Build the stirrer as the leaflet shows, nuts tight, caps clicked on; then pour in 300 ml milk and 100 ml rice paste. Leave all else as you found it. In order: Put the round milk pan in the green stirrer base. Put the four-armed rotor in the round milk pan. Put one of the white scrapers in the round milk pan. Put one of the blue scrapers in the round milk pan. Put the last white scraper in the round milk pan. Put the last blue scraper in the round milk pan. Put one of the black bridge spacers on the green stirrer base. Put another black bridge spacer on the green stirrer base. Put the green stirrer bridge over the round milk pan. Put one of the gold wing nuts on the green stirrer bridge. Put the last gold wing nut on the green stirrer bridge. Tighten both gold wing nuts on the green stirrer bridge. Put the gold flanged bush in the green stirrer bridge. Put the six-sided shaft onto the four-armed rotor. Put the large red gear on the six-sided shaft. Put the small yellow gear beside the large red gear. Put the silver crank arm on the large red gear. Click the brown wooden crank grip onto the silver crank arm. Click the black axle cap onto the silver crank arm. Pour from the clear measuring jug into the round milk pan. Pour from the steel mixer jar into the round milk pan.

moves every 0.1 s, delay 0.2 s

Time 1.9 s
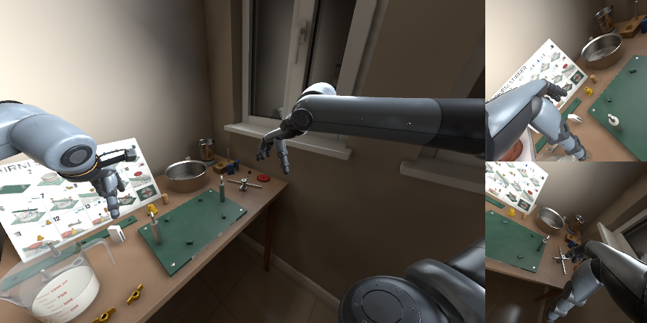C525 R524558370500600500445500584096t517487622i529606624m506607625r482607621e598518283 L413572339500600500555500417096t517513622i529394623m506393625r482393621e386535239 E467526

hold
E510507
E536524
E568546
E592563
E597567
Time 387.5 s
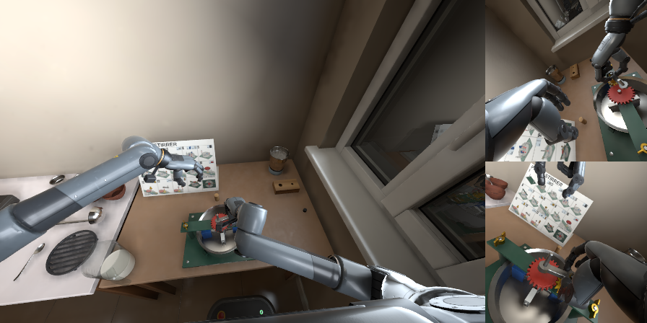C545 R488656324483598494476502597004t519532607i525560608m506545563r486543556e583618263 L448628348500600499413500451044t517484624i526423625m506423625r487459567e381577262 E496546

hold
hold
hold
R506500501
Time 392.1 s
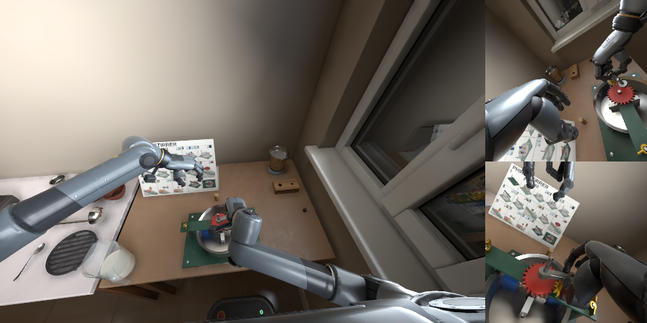C545 R487654325482598506491492599001t516533607i525556609m506545563r486543556e579621259 L448628348500600499413500451044t517484624i526423625m506423625r487459567e381577262 E496546

hold
R504498503500502505500
R505498503500504511500
R506498504501505513500
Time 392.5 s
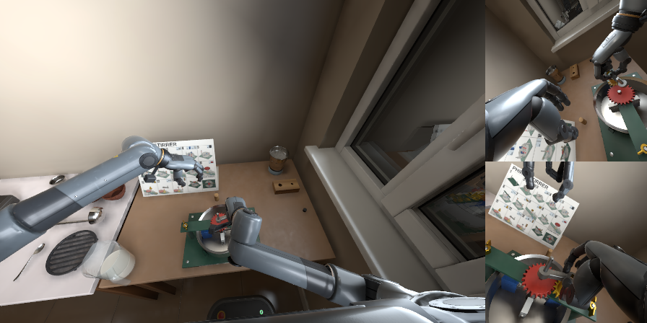C545 R487653325480598506492492599001t516533607i525556609m506545563r486543556e579621258 L448628348500600500413500451044t517484624i526423625m506423625r487459567e381577262 E496546

R506499504501504512500
R506500504500503507500
R505502503500501503500
R504503503
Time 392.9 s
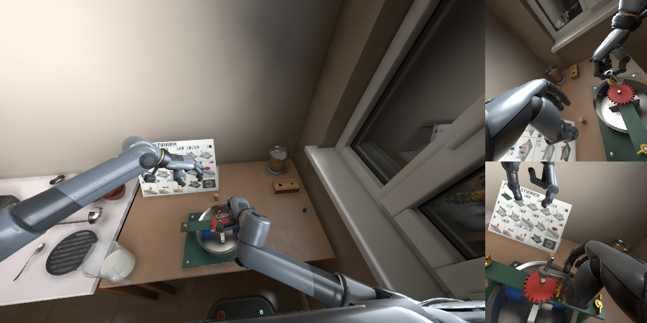C545 R487653326465593508499491600001t516533607i525556609m506545563r486543556e582621252 L448628348500600500413500451044t517484624i526423625m506423625r487459567e381577263 E496546

R504504503
hold
R502503503
R501503502
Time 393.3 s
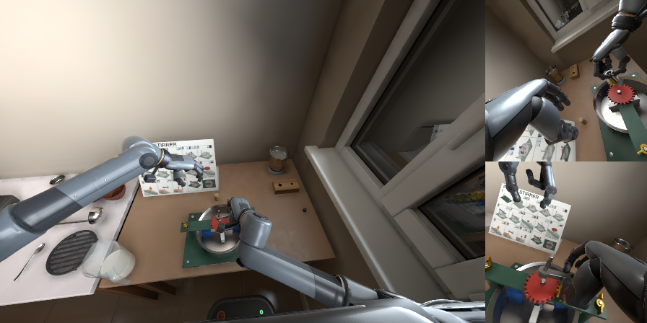C545 R487653326464593508499491600001t516533607i525556609m506545563r486543556e582621252 L448628348500600500413500451044t517484624i526423625m506423625r487459567e381577263 E496546

R500503502e500500503
R499503503e500499504
R499502504500500499500
R499502503501500494500
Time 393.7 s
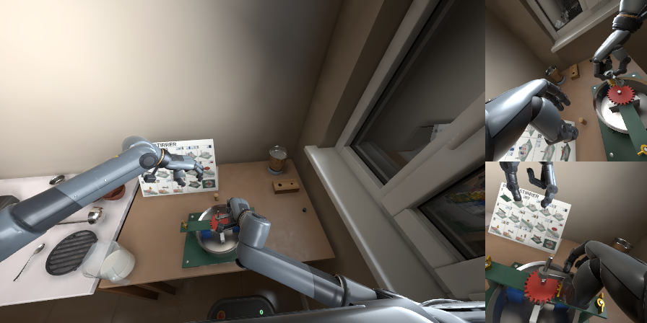C545 R486653325464593508499491600001t516533607i525556608m506545563r486543556e581621252 L448628348500600500413500451044t517484624i526423625m506423625r487459567e380577263 E496546

R498502502502500490500 L499501501
R498502503501500490500
R500502503501500492500
R502502503501500495500
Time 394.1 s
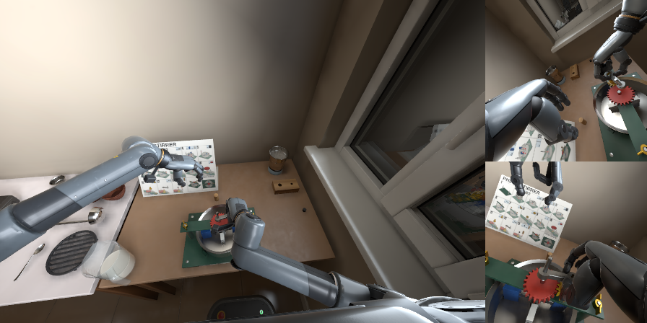C545 R486654325473596510498490599001t516532607i525555608m506545563r486543556e579622254 L448628348500600500413499451044t517484624i526423625m506423625r487459567e380577263 E496546

R503503503
R503503503 L501501502
hold
hold
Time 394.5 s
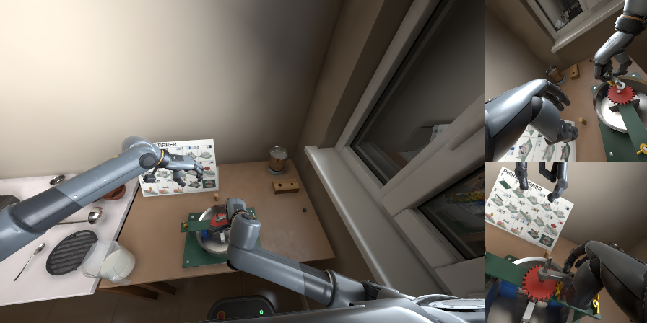C545 R486655325479597511498489599002t516532607i525555608m506545563r486543556e577622256 L448628348500600500413500451044t517484624i526423625m506423625r487459567e380577263 E496546

hold
Rt504516494
hold
hold
R502499503
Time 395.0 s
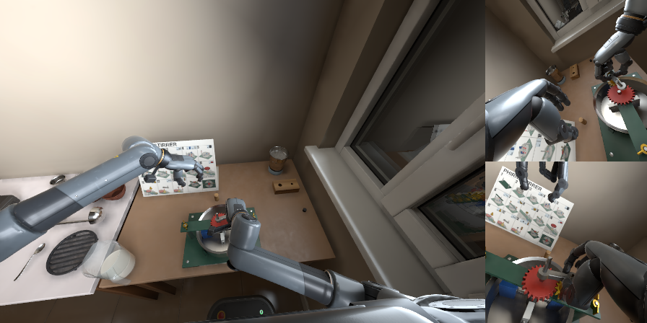C545 R486655325479597511498489599002t516532607i525555608m506545563r486543556e577622256 L448628348500600500413500451044t517484624i526423625m506423625r487459567e380577263 E496546

R502497503
R502495502
R502494502
R502496502
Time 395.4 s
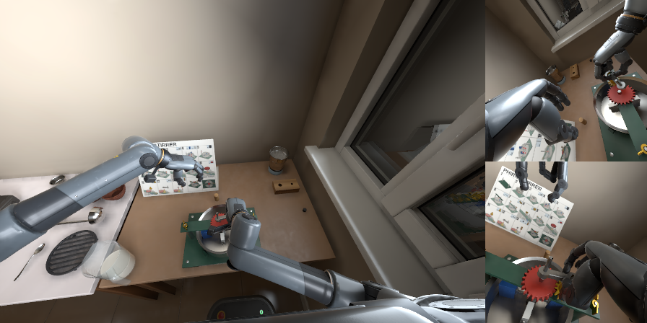C545 R486654325479597510498489599002t516532608i525555608m506545563r486543556e577622256 L448628348500600500413500451044t517484624i526423625m506423625r487459567e380577263 E496546

hold
hold
R502498501502504504500
R502498500504508508500
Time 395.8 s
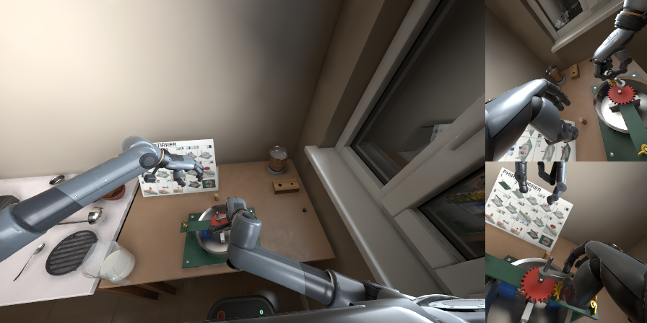C545 R486653325479597510498489599001t516533608i525556609m506545563r486543556e577622256 L448628348500600500413500451044t517484624i526423625m506423625r487459567e380577263 E496546

R502499499505510509500e501502485
R501500499505509508500
R501501499504506505500
R501502500
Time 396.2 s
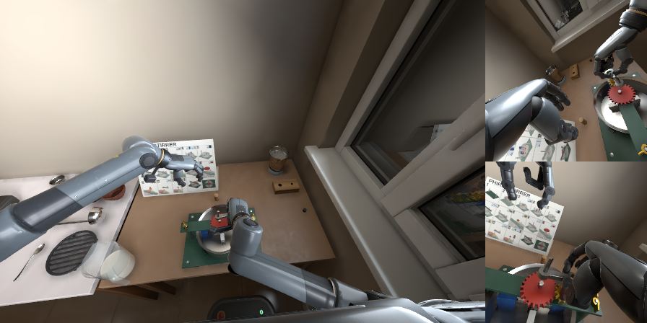C545 R486652325471594519510484598001t516533608i525556609m506545563r486543556e578623251 L448628348500600499413499451044t517484624i526423625m506423625r487459567e380577262 E496546

R500503500
hold
R500501500
R499501500
